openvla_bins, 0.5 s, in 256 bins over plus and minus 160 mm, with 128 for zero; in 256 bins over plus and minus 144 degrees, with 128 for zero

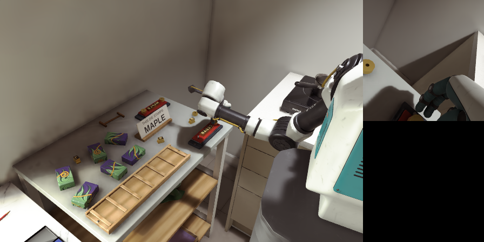R 151 -8 1307, -4 82 58, 48 -49 73, 28, tips 15 26 124, 24 68 125, 6 69 125, -10 41 60, -22 40 54. Base. Camera 1654, 4 -82 -58

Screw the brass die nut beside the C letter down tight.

128 128 128 130 86 98 74 128 128 128 128 128 129 128 128 128 128 129 131 129 127 132 128 128 128
